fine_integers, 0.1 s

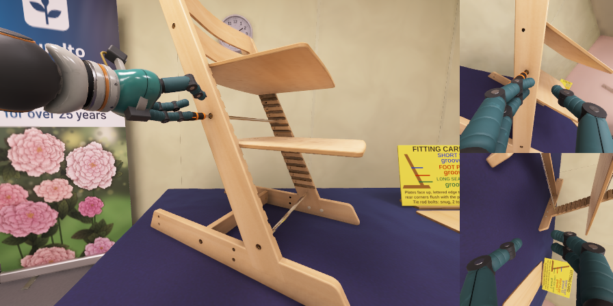R 485 -388 222, 83 25 -49, 47 15 87, 46, tips 0 -32 145, 12 31 147, -12 32 146. L 577 128 411, 89 -45 -2, -39 -79 47, 31, tips 0 33 146, 12 -11 147, -12 -19 155. Base. Head 5 7. Camera 200 9 362, 99 9 -13, 9 -100 0
48525,-38839,22184,13566,18483,10689,4619,0,-3188,14541,1152,3127,14670,-1152,3156,14626,57662,12788,41081,18764,176,16270,3112,0,3331,14560,1152,-1072,14652,-1151,-1909,15499,0,0,0,935,1266

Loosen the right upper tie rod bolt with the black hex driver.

48504,-38835,22146,13572,18488,10680,4625,0,-3155,14548,1152,3111,14673,-1152,3133,14625,56066,13743,41081,18763,169,16274,3155,0,3348,14560,1151,-512,14419,-1151,-2609,15399,3,-11,-3,921,1267
